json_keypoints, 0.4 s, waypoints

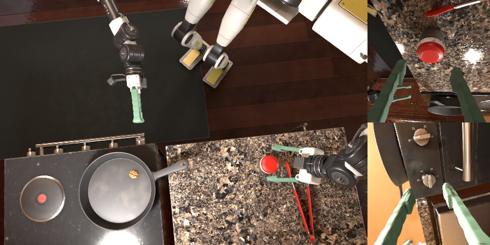R 646 103 874, 70 70 -17, -12 -13 -98, 54. L 488 583 1018, 22 -43 -87, 89 46 0, 85. Camera 720 394 2043, -14 -12 -98, -63 78 -1
{"right": {"points": [562.0, 19.2, 894.6, 650.1, 107.4, 910.4, 641.1, 98.0, 837.1]}, "left": {"points": [461.0, 634.6, 1123.3, 534.6, 606.7, 1018.6, 441.0, 558.7, 1018.4]}}

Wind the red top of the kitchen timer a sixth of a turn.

{"right": {"points": [562.0, 18.8, 893.9, 649.8, 107.2, 909.8, 641.0, 97.9, 836.5]}, "left": {"points": [462.2, 635.3, 1131.0, 535.3, 607.2, 1026.0, 441.7, 559.4, 1026.2]}}
